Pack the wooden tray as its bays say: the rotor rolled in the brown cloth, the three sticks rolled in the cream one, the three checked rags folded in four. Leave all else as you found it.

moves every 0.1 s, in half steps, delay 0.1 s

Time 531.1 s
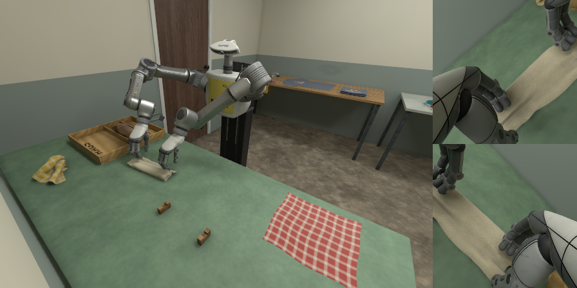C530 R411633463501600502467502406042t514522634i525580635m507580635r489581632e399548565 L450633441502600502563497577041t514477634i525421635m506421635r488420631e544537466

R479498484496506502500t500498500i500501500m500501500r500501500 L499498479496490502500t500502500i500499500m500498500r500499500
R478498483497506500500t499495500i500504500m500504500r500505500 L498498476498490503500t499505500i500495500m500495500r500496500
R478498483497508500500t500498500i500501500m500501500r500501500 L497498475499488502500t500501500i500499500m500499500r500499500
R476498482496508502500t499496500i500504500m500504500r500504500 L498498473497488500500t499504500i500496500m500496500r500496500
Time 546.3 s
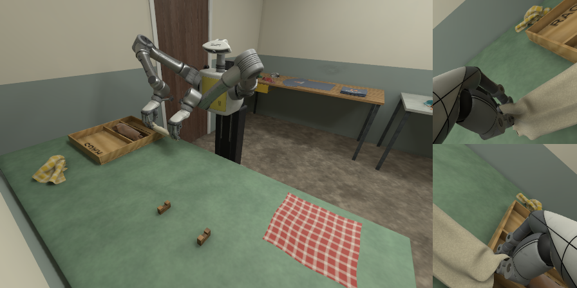C530 R408621519496600494443493418000t517541634i527556636m505556636r489551632e386518599 L450621488496600495563506578000t518453633i529440636m506445635r488448632e538526478

Rt504531486 Lt503474487 B500499500
Rt504531486 Lt503474487
Rt504531485 Lt503474487 B500498500
Rt504531485 Lt503474487
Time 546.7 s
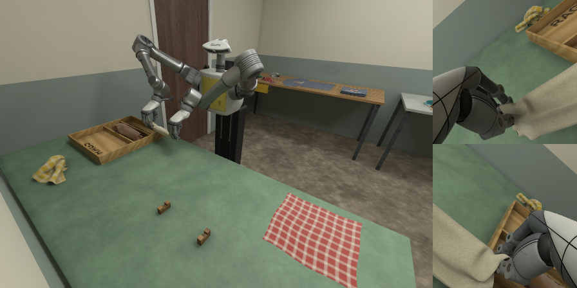C530 R408621519496600494443493418000t517541634i527556636m505556636r489551632e386518599 L450621488496600495563506578000t518453633i529440636m506445635r488448632e538526478

Rt504531485 Lt503474487 B500498500
Rt504531485 Lt503474487 B500497500
Rt504531485 Lt503474487 B500496500
Rt504531486 Lt503474487 B500496500
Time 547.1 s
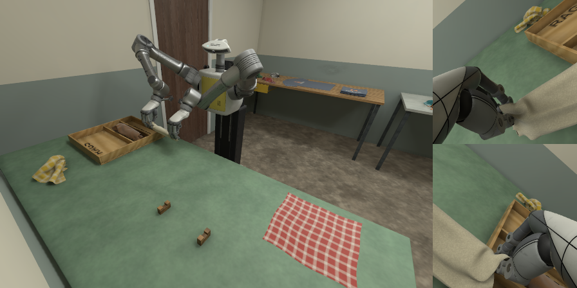C530 R407621520496600494443493418000t517541634i527556636m505556636r489551632e385518600 L449621488496600495563506578000t518453633i529440636m506445635r488448632e537526479

Rt504531486 Lt503474487 B500496500
Rt504531485 Lt503474487 B500496500
R502498501t504531485 Lt503474487 B500496500
Rt504531485 Lt503474487 B500496500
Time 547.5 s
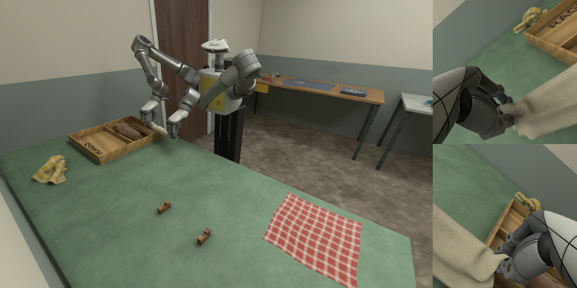C530 R406621521496600494443493418000t517541634i527556636m505556636r489551632e383518601 L447621490496600495563506578000t518453633i529440636m506445635r488448632e536526480

Rt504531485 Lt503474487 B500495500
Rt504531485 Lt503474487 B500495500
Rt504531486 Lt503474487 B500495500
Rt504531486 Lt503474487 B500495500
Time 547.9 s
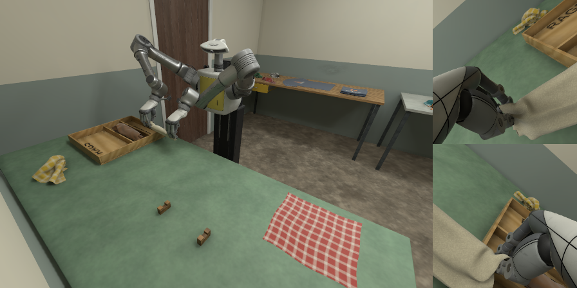C530 R404621522496600494443493418000t517541634i527556636m505556636r489551632e382518602 L446621491496600495563506578000t518453633i529440636m506445635r488448632e534526481

Rt504531485 Lt503474487 B500494500
Rt504531485 Lt503474487 B500494500
Rt504531485 Lt503474487 B500494500
Rt504531485 Lt503474487 B500495500
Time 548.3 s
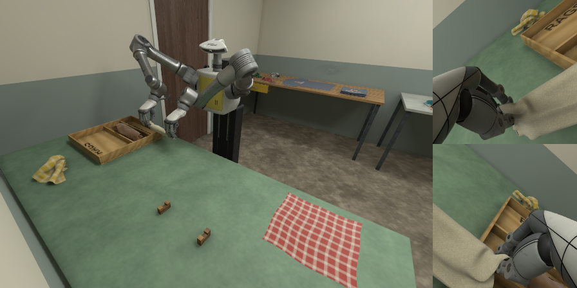C530 R402621524496600494443493418000t517541634i527556636m505556636r489551632e380518604 L444621492496600495563506578000t518453633i529440636m506445635r488448632e532526483

Rt504531485 Lt503474487 B500495500
Rt504531486 Lt503474487 B501495500
Rt504531486 Lt503474487 B501495501
Rt504531485 Lt503474487 B500495500
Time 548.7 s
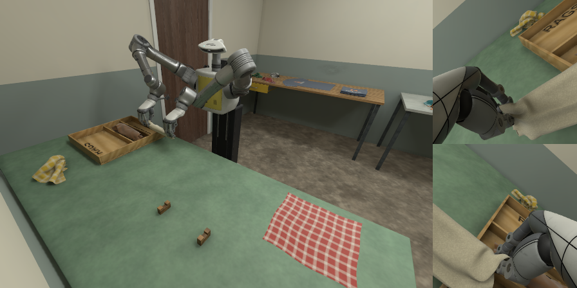C530 R400621525496600494443493418000t517541634i527556636m505556636r489551632e378518605 L442621494496600495563506578000t518453633i529440636m506445635r488448632e531526484

Rt504531485 Lt503474487 B500495500
Rt504531485 Lt503474487 B500495500
Rt504531485 Lt503474487 B500495500
Rt504531485 Lt503474487 B500496500
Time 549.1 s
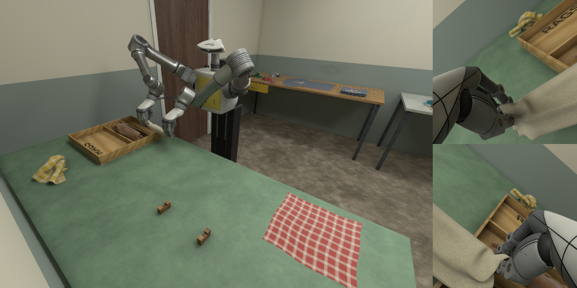C530 R399621526496600494443493418000t517541634i527556636m505556636r489551632e376518606 L440621495496600495563506578000t518453633i529440636m506445635r488448632e529526485

Rt504531485 Lt503474487 B500496500
Rt504531486 Lt503474487 B500496500
Rt504531486 Lt503474487 B500497500
Rt504531485 Lt503474487 B500497500
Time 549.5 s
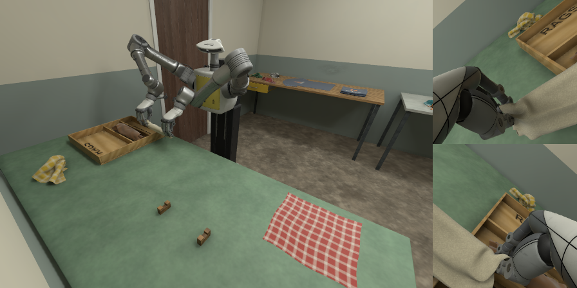C530 R397621527496600494443493418000t517541634i527556636m505556636r489551632e375518607 L439621496496600495563506578000t518453633i529440636m506445635r488448632e528526486

Rt504531485 Lt503474487
Rt504531485 Lt503474487 B500498500
Rt504531485 Lt503474487
Rt504531485 Lt503474487 B500498500
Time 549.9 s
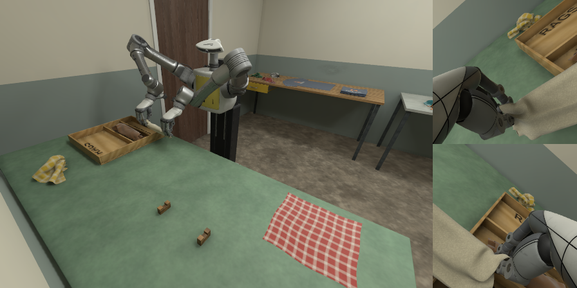C530 R396621528496600494443493418000t517541634i527556636m505556636r489551632e374518608 L438621496496600495563506578000t518453633i529440636m506445635r488448632e527526487

Rt504531485 Lt503474487
Rt504531485 Lt503474487
Rt504531486 Lt503474487
Rt504531486 Lt503474487
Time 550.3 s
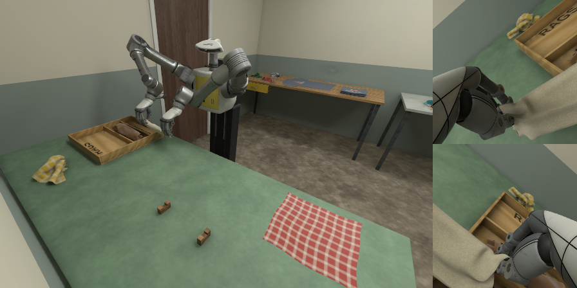C530 R396621528496600494443493418000t517541634i527556636m505556636r489551632e374518608 L438621497496600495563506578000t518453633i529440636m506445635r488448632e526526487

Rt504531485 Lt503474487 B500499500
Rt504531485 Lt503474487
Rt504531485 Lt503474487 B500498500
Rt504531485 Lt503474487 B500498500
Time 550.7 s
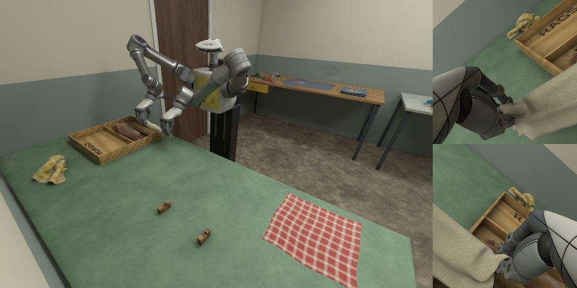C530 R396621528496600494443493418000t517541634i527556636m505556636r489551632e374518608 L438621497496600495563506578000t518453633i529440636m506445635r488448632e526526487

Rt504531485 Lt503474487 B500497500
Rt504531485 Lt503474487 B500497500
Rt504531485 Lt503474487 B500496500
Rt504531485 Lt503474487 B500496500
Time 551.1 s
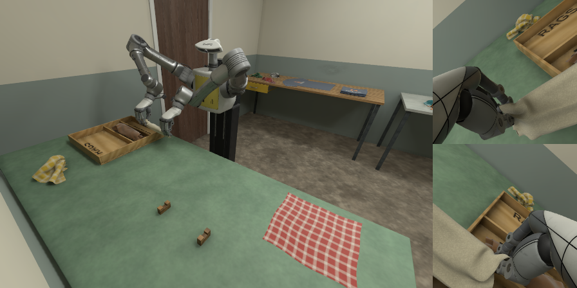C530 R395621529496600494443493418000t517541634i527556636m505556636r489551632e373518609 L437621497496600495563506578000t518453633i529440636m506445635r488448632e525526488

Rt504531485 Lt503474487 B500496500
Rt504531485 Lt503474487 B500496500
Rt504531485 Lt503474487 B500495500
Rt504531485 Lt503474487 B500495500
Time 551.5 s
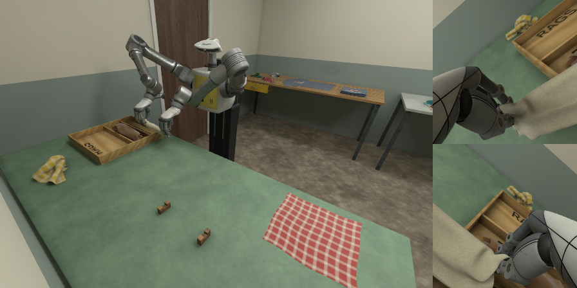C530 R394621530496600494443493418000t517541634i527556636m505556636r489551632e371518610 L435621499496600495563506578000t518453633i529440636m506445635r488448632e524526489

Rt504531485 Lt503474487 B500495500
Rt504531485 Lt503474487 B500495500
Rt504531485 Lt503474487 B500495501
Rt504531485 Lt503474487 B500495501
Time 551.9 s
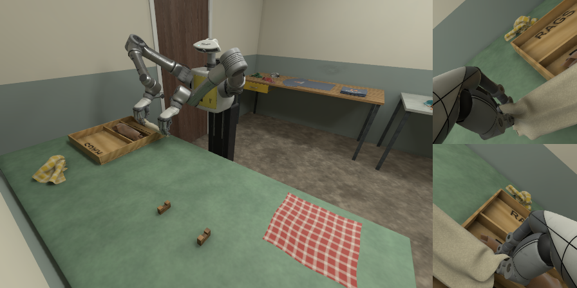C530 R392621531496600494443493418000t517541634i527556636m505556636r489551632e370518611 L434621500496600495563506578000t518453633i529440636m506445635r488448632e522526490

Rt504531485 Lt503474487 B500494500
Rt504531485 Lt503474487 B500494500
Rt504531485 Lt503474487 B500494500
Rt504531485 Lt503474487 B500495500
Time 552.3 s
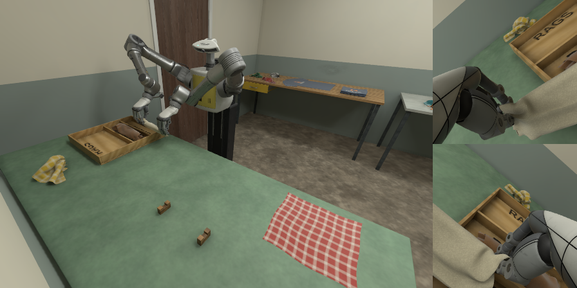C530 R390621532496600494443493418000t517541634i527556636m505556636r489551632e368518612 L432621501496600495562506578000t518453633i529440636m506445635r488448632e520526492

Rt504531485 Lt503474487 B500495500
Rt504531485 Lt503474487 B500495500
Rt504531485 Lt503474487 B500495500
Rt504531485 Lt503474487 B500495500
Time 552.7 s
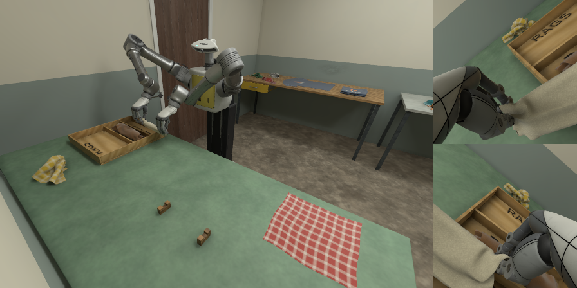C530 R388621534496600494443493418000t517541634i527556636m505556636r489551632e366518614 L430621503496600495562506578000t518453633i529440636m506445635r488448632e519526493

Rt504531485 Lt503474487 B501495500
Rt504531485 Lt503474487 B501495500
Rt504531485 Lt503474487 B500496500
Rt504531485 Lt503474487 B500496500
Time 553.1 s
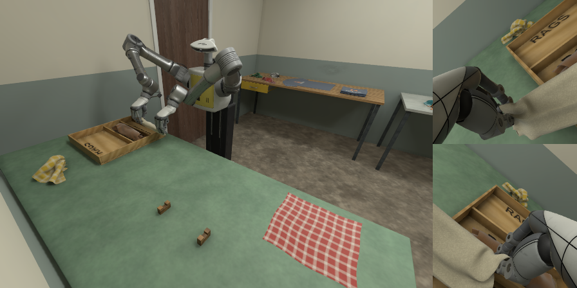C530 R387621535496600494443493418000t517541634i527556636m505556636r489551632e364518615 L428621504496600495562506578000t518453633i529440636m506445635r488448632e517526494

Rt504531485 Lt503474487 B500496500
Rt504531485 Lt503474487 B500497500
Rt504531485 Lt503474487 B500497500
Rt504531485 Lt503474487
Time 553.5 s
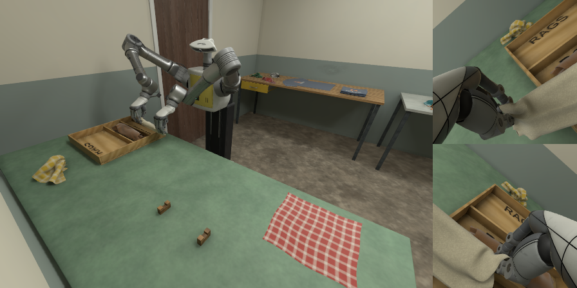C530 R385621536496600494443493418000t517541634i527556636m505556636r489551632e363518616 L427621505496600495562506578000t518453633i529440636m506445635r488448632e516526495

Rt504531485 Lt503474487 B500498500
Rt504531485 Lt503474487
Rt504531485 Lt503474487 B500498500
Rt504531485 Lt503474487
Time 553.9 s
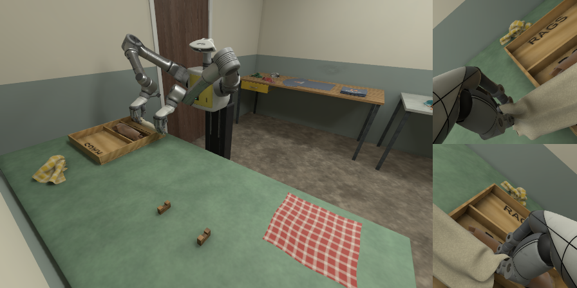C530 R385621536496600494443493418000t517541634i527556636m505556636r489551632e362518616 L426621505496600495562506578000t518453633i529440636m506445635r488448632e515526496

Rt504531485 Lt503474487
Rt504531485 Lt503474487
Rt504531485 Lt503474487 B500499500
Rt504531485 Lt503474487 B500498500
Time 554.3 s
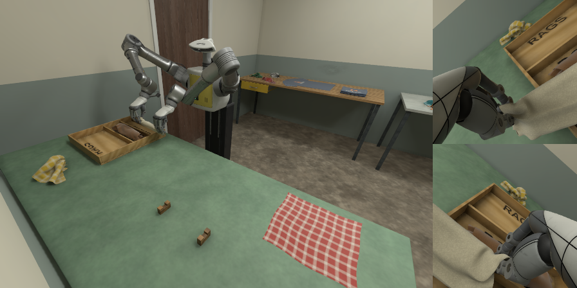C530 R384621537496600494443493418000t517541634i527556636m505556636r489551632e362518617 L426621505496600495563506578000t518453633i529440636m506445635r488448632e515526496

Rt504531485 Lt503474487 B500496500
Rt504531485 Lt503474487 B500495500
Rt504531485 Lt503474487 B500494500
Rt504531485 Lt503474487 B500494500
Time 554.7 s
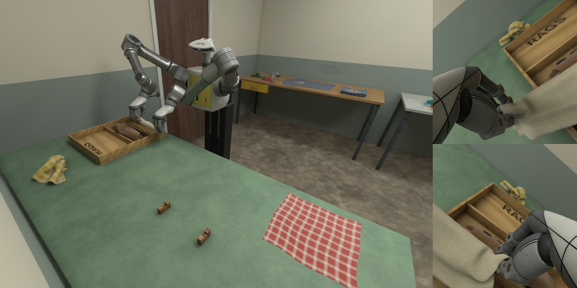C530 R383621537496600494443493418000t517541634i527556636m505556636r489551632e361518617 L425621506496600495562506578000t518453633i529440636m506445635r488448632e514526497

Rt504531485 Lt503474487 B500493500
Rt504531485 Lt503474487 B500492500
Rt504531485 Lt503474487 B500491500
Rt504531485 Lt503474487 B500490500
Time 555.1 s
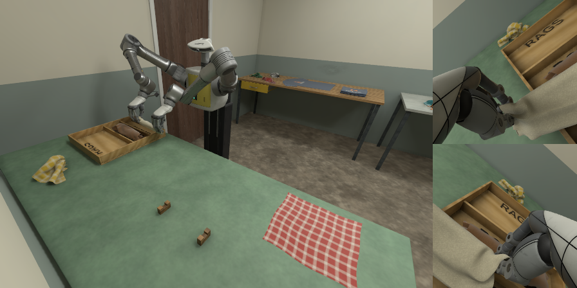C530 R381621539496600494443493418000t517541634i527556636m505556636r489551632e358518619 L423621508496600495562506578000t518453633i529440636m506445635r488448632e511526499

Rt504531485 Lt503474487 B500490500
Rt504531485 Lt503474487 B500490500
Rt504531485 Lt503474487 B500489500
Rt504531485 Lt503474487 B500489501
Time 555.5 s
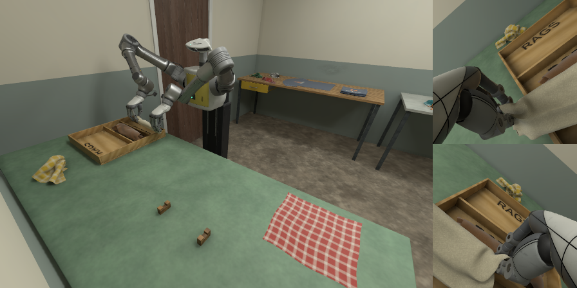C530 R377621542496600494443493418000t517541634i527556636m505556636r489551632e355518622 L419621511496600495563506578000t518453633i529440636m506445635r488448632e508526501

Rt504531485 Lt503474487 B500489501
Rt504531485 Lt503474487 B500489500
Rt504531485 Lt503474487 B500489500
Rt504531485 Lt503474487 B500490500
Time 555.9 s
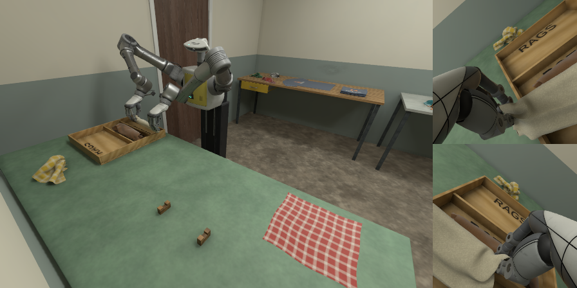C530 R374621545496600494443493418000t517541634i527556636m505556636r489551632e351518625 L416621513496600495562506578000t518453633i529440636m506445635r488448632e504526504

Rt504531485 Lt503474487 B500490500
Rt504531485 Lt503474487 B501491500
Rt504531485 Lt503474487 B501491500
Rt504531485 Lt503474487 B500492500
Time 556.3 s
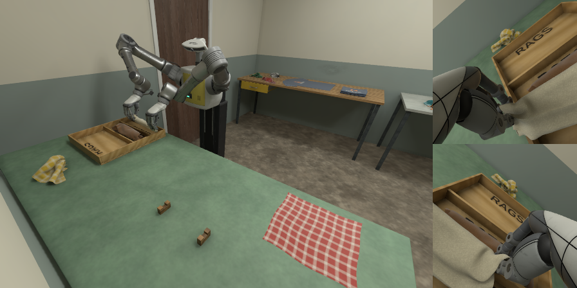C530 R370621547496600494443493418000t517541634i527556636m505556636r489551632e348518627 L412621516496600495562506578000t518453633i529440636m506445635r488448632e501526507

Rt504531485 Lt503474487 B500493500
Rt504531485 Lt503474487 B500494500
Rt504531485 Lt503474487 B500494500
Rt504531485 Lt503474487 B500495500
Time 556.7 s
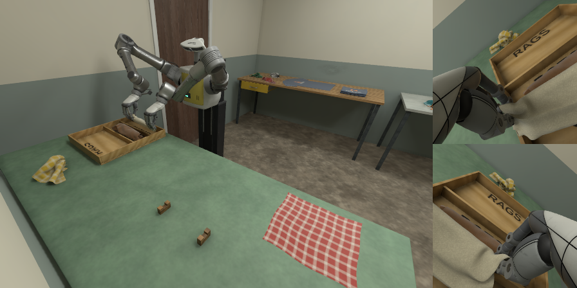C530 R368621549496600494443493418000t517541634i527556636m505556636r489551632e345518629 L410621518496600495562506578000t518453633i529440636m506445635r488448632e498526508

Rt504531485 Lt503474487 B500496500
Rt504531485 Lt503474487
Rt504531485 Lt503474487
Rt504531485 Lt503474487
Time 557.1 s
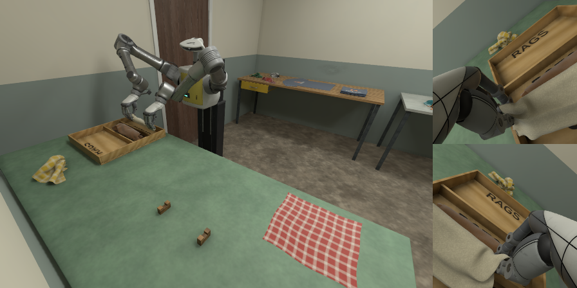C530 R366621550496600494443493418000t517541634i527556636m505556636r489551632e344518630 L408621519496600495562506578000t518453633i529440636m506445635r488448632e497526509

Rt504531485 Lt503474487 B500499500
Rt504531485 Lt503474487
Rt504531485 Lt503474487 B500499500
Rt504531485 Lt503474487 B500498500
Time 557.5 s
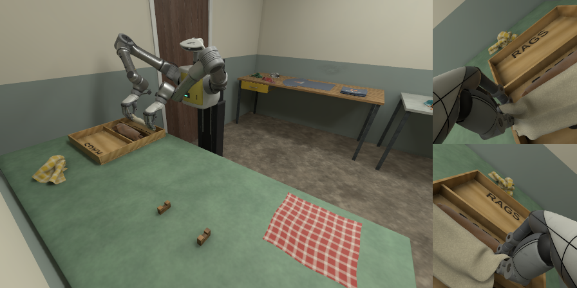C530 R366621550496600494443493418000t517541634i527556636m505556636r489551632e344518630 L408621519496600495562506578000t518453633i529440636m506445635r488448632e497526510

Rt504531485 Lt503474487 B500497500
Rt504531485 Lt503474487
Rt504531485 Lt503474487 B500497500
Rt504531485 Lt503474487 B500496500
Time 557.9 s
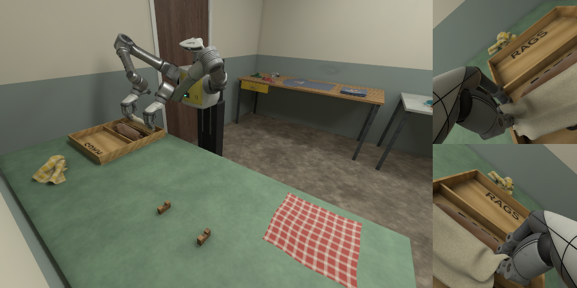C530 R366621551496600494443493418000t517541634i527556636m505556636r489551632e343518630 L407621519496600495562506578000t518453633i529440636m506445635r488448632e496526510

Rt504531485 Lt503474487 B500496500
Rt504531485 Lt503474487 B500497500
Rt504531485 Lt503474487 B500496500
Rt504531485 Lt503474487 B500495500
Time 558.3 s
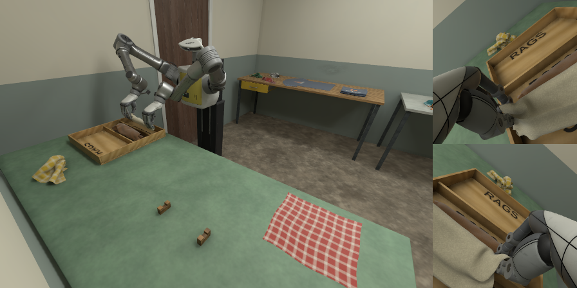C530 R364621552496600494443493418000t517541634i527556636m505556636r489551632e342518631 L406621520496600495562506578000t518453633i529440636m506445635r488448632e495526511

Rt504531485 Lt503474487 B500495500
Rt504531485 Lt503474487 B500495500
Rt504531485 Lt503474487 B500495500
Rt504531485 Lt503474487 B500495500
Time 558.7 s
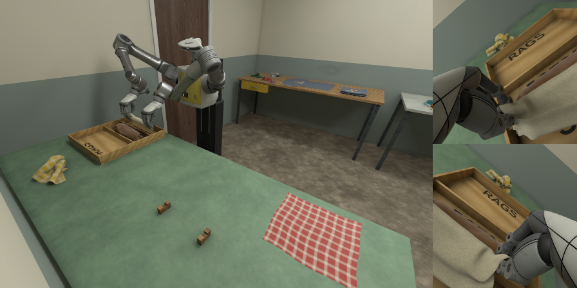C530 R363621553496600494443493418000t517541634i527556636m505556636r489551632e340518633 L405621522496600495562506578000t518453633i529440636m506445635r488448632e493526512

Rt504531485 Lt503474487 B500495500
Rt504531485 Lt503474487 B500494500
Rt504531485 Lt503474487 B500494500
Rt504531485 Lt503474487 B500495500
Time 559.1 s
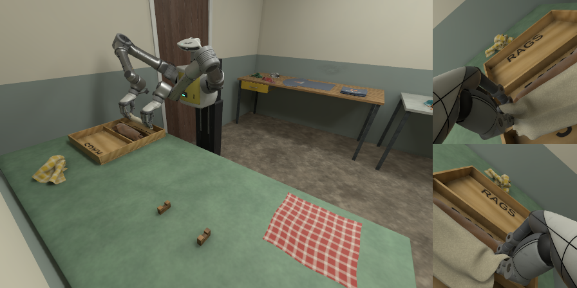C530 R361621554496600494443493418000t517541634i527556636m505556636r489551632e338518634 L403621523496600495562506578000t518453633i529440636m506445635r488448632e491526514

Rt504531485 Lt503474487 B500495500
Rt504531485 Lt503474487 B500494500
Rt504531485 Lt503474487 B500494500
Rt504531485 Lt503474487 B500495500
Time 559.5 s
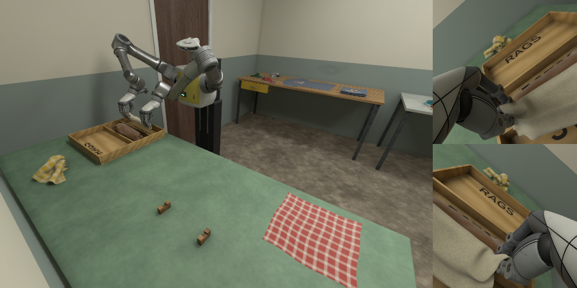C530 R359621555496600494443493418000t517541634i527556636m505556636r489551632e337518635 L401621524496600495562506578000t518453633i529440636m506445635r488448632e490526515

Rt504531485 Lt503474487 B500495500
Rt504531485 Lt503474487 B500495500
Rt504531485 Lt503474487 B500496500
Rt504531485 Lt503474487 B501496500
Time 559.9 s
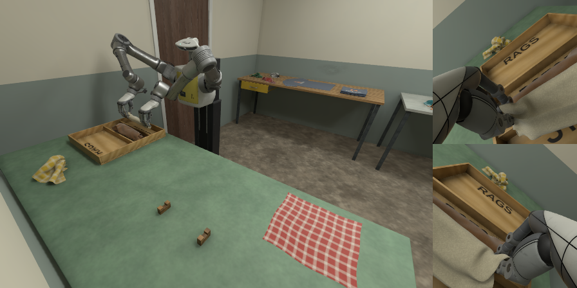C530 R357621557496600494443493418000t517541634i527556636m505556636r489551632e335518637 L399621526496600495562506578000t518453633i529440636m506445635r488448632e488526516

Rt504531485 Lt503474487 B501496500
Rt504531485 Lt503474487 B500496500
Rt504531485 Lt503474487 B500496500
Rt504531485 Lt503474487
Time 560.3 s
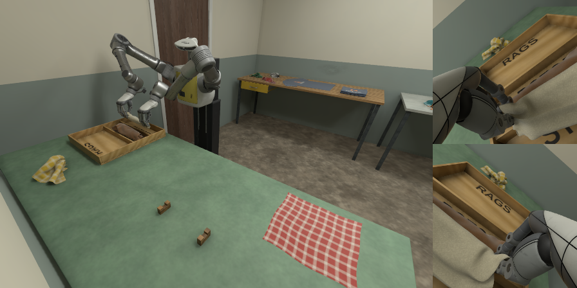C530 R356621558496600494443493418000t517541634i527556636m505556636r489551632e333518638 L398621526496600495562506578000t518453633i529440636m506445635r488448632e486526517

Rt504531485 Lt503474487 B500498500
Rt504531485 Lt503474487 B500498500
Rt504531485 Lt503474487 B500498501
Rt504531485 Lt503474487 B500498500
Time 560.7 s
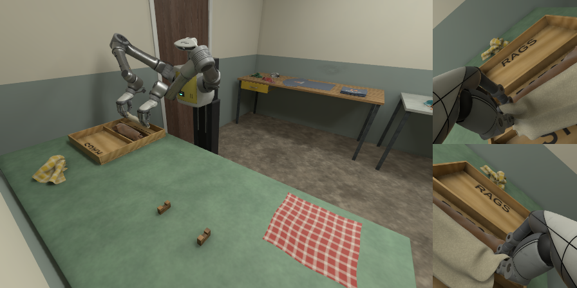C530 R355621558496600494443493418000t517541634i527556636m505556636r489551632e332518638 L397621527496600495562506578000t518453633i529440636m506445635r488448632e485526518

Rt504531485 Lt503474487
Rt504531485 Lt503474487
Rt504531485 Lt503474487
Rt504531485 Lt503474487
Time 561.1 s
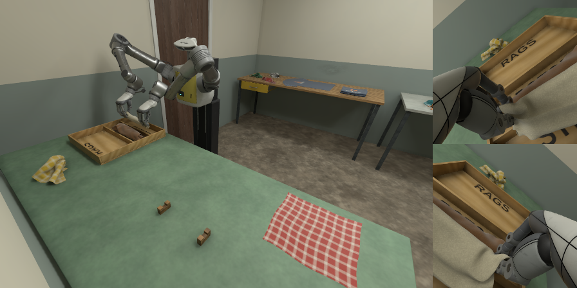C530 R355621559496600494443493418000t517541634i527556636m505556636r489551632e332518639 L396621528496600495562506578000t518453633i529440636m506445635r488448632e485526518

Rt504531485 Lt503474487
Rt504531485 Lt503474487
Rt504531485 Lt503474487
Rt504531485 Lt503474487
Rt504531485 Lt503474487
Rt504531485 Lt503474487
Rt504531485 Lt503474487
Rt504531485 Lt503474487
Rt504531485 Lt503474487
Rt504531485 Lt503474487
Rt504531485 Lt503474487
Rt504531485 Lt503474487
R505502509t504531485 L505502509t503474487
R512508517499500502500t504531485 L512508517499500502500t503474487
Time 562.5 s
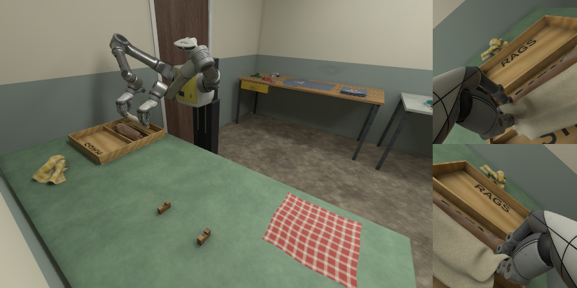C530 R355621559496600494443493418000t517541634i527556636m505556636r489551632e332518639 L396621527496600495562506578000t518453633i529440636m506445635r488448632e485526518

R513512520t504531485 L513512520t503474487
R512514517t504531485 L511514516499500502500t503474487
R509516512499500502500t504531485 L507516513t503474487
R507518508t504531485 L505516509t503474487
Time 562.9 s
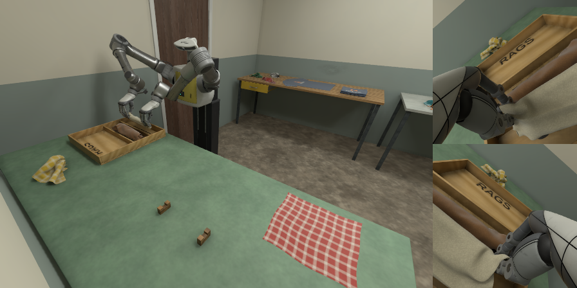C530 R357624562495600494443492418000t517541634i527556636m505556636r489551632e332519638 L399624531495600495562507578000t518453633i529440636m506445635r488448632e485529517

R504520505497500500500t504531485 L504520505499500502500t503474487
R504522505t504531485 L502522504t503474487
R502524504t504531485 L503524502t503474487
R503522502499500502500t504531485 L503524502497500500500t503474487e486518495
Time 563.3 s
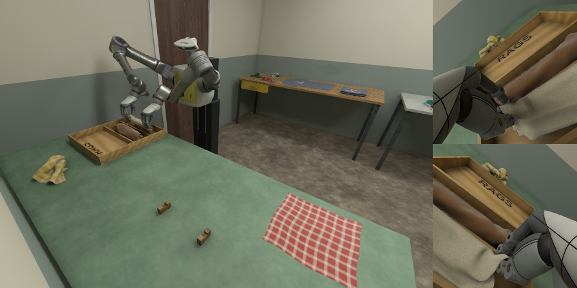C530 R357628563495600492443491418000t517541634i527556636m505556636r489551632e331523636 L399628532494600494562508578000t518453633i529440636m506445635r488448632e483533515

R503520502t504531485 L502520501t503474487
R502518504t504531485 L502518504t503474487
R502514504t504531485 L504514505t503474487
R504510505t504531486 L504510505t503474487
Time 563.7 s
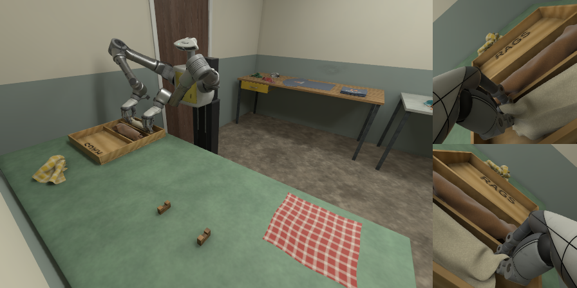C530 R358633563494599492443490419000t517541634i527556636m505556636r489551632e330526633 L399633532494600493562509578000t518453633i529440636m506445635r488448632e481536514

R507508508t504531486 L505508506t503474487
R507506508t504531485 L507506508t503474487
R507506508t504531485 L507506508t503474487
R507504510t504531485 L505506509t503474487
